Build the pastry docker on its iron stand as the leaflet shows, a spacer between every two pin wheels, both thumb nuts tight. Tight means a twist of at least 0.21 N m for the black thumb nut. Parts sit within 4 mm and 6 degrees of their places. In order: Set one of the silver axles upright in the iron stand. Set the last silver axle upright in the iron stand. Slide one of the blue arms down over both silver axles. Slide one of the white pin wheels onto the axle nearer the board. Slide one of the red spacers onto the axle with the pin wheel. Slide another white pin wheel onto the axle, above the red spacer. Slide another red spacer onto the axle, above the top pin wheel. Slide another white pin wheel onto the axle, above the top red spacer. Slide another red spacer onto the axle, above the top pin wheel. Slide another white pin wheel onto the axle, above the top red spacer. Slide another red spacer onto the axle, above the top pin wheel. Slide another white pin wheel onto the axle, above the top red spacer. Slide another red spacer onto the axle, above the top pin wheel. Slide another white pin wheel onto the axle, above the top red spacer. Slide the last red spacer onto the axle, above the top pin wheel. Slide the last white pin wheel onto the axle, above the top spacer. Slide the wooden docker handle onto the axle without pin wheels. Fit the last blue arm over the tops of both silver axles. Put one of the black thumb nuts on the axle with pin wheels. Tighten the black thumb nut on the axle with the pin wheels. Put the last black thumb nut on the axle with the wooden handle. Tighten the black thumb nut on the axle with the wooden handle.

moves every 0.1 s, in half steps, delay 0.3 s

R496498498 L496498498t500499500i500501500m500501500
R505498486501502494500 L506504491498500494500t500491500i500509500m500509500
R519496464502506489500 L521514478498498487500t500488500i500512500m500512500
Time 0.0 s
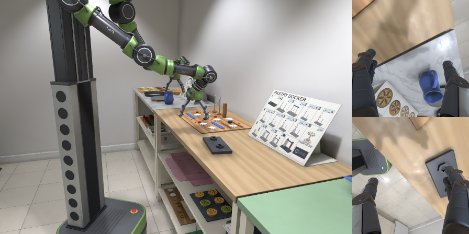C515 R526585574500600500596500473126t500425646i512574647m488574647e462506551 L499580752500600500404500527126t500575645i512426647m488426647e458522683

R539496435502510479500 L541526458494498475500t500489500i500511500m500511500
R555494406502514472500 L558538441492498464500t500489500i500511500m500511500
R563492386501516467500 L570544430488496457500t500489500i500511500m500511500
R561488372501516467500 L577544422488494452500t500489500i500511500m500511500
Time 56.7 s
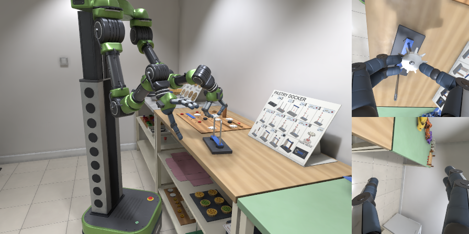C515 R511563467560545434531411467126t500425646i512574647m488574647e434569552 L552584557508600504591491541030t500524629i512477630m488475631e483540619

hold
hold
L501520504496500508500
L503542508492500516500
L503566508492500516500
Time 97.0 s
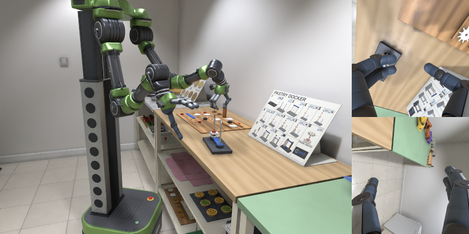C515 R511563467560545434531411467126t500425646i512574647m488574647e434569552 L566582595497600498577504564048t500533630i512468631m488468631e490549637

L552532640502470499500
L552534640502470499500
L552534640502470499500
L552534640503470498500
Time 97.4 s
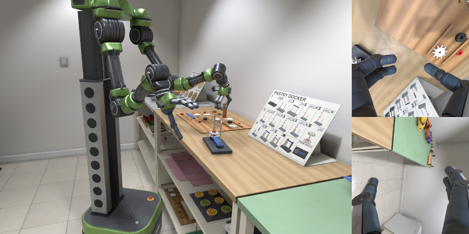C515 R511563467560545435531411467126t500425646i512574647m488574647e434569552 L574587614498600498567503574048t500533630i512468631m488468631e492552646

L552532640502470496500
L552532640502470496500
L550534639502470499500
L550536634502472499500
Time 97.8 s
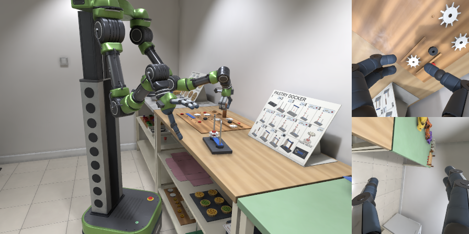C515 R511563467560545434531411467126t500425646i512574647m488574647e434569552 L583592636498600499554502584048t500533630i512468631m488468631e495553655

L545544621502474499500
L538554604500478497500
L525560573500484497500
L514558547
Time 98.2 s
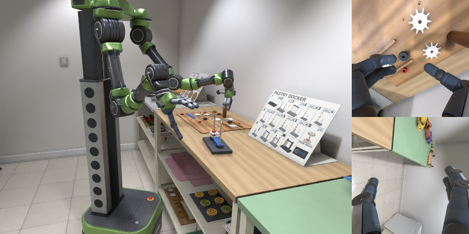C515 R511563467560545434531411467126t500425646i512574647m488574647e434569552 L592599659499600499538501592048t500533630i512468631m488468631e501551662

L504542522502496499500
hold
hold
L498502501
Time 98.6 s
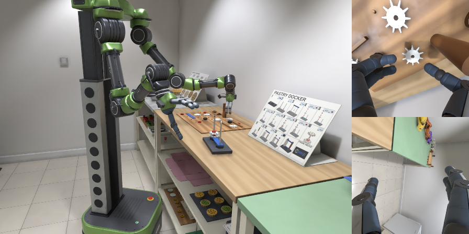C515 R511563467560545434531411467126t500425646i512574647m488574647e434569552 L594607667500600499533501594048t500533630i512468631m488468631e503549666

hold
hold
L498498501
L498506501
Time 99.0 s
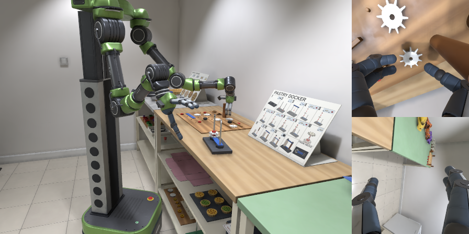C515 R511563467560545434531411467126t500425646i512574647m488574647e434569552 L594609667500600500533500594048t500533630i512468631m488468631e503549666

L498522501
L498534501
L498540501
L498538501
L498534501
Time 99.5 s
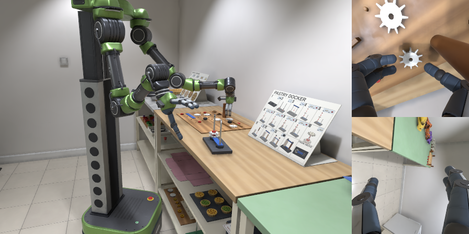C515 R511563467560545434531411467126t500425646i512574647m488574647e434569552 L594611667500600500533500594048t500533630i512468631m488468631e503549666

L498524501
L498514501
hold
hold
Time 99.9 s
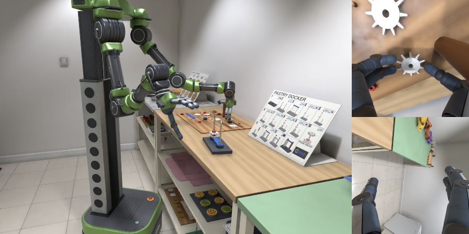C515 R511563467560545434531411467126t500425646i512574647m488574647e434569552 L595617667500600500533500594048t500533630i512468631m488468631e504548666

hold
Lt500496500i500504500m500504500
Lt500495500i500505500m500505500
Lt500495500i500505500
Lt500495500i500505500m500505500
Lt500495500i500505500m500505500
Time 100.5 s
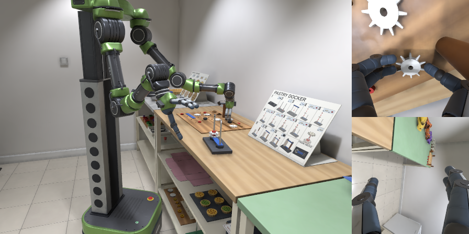C515 R511563467560545434531411467126t500425646i512574647m488574647e434569552 L595618667500600500533500594043t500531629i512471631m488470631e504548666

Lt500495500i500505500m500505500
Lt500499500i500501500m500501500
Lt500498499i500502499m500502499
L496500501t500496498m500502498
